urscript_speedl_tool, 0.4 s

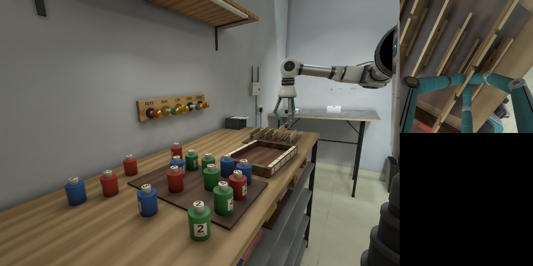R 431 219 995, 0 100 0, 82 0 -58, 0, tips 0 -7 199, 4 3 199, -4 4 199. Base. Camera 303, -1 23 97, 100 5 0

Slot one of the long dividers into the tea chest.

speedl(in_tool([-0.237, 0.004, -0.012, 0.01, 0.03, 0.09]), a=5)
rq_move(212)
set_thumb([0.000, 0.000, 0.000])
set_index([0.003, -0.002, 0.001])
set_middle([-0.002, -0.001, 0.002])
set_base([0.000, 0.000, 0.000])
